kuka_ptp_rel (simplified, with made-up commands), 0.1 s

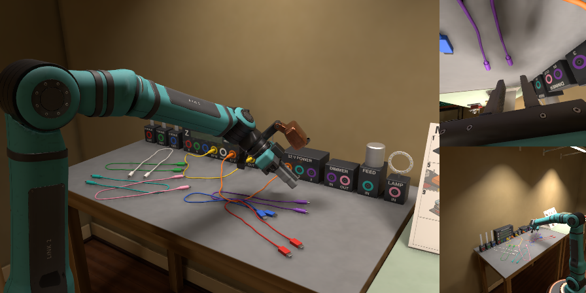R joints -11 3 111 -51 50 86, 760 0 70, 49 -51 -70, 72 69 0, 28. Camera 23 -783 561, 50 80 -34, 84 -54 -3

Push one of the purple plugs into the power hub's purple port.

PTP_REL {A1 0.46, A2 0.65, A3 0.43, A4 -0.74, A5 -0.99, A6 0.81}
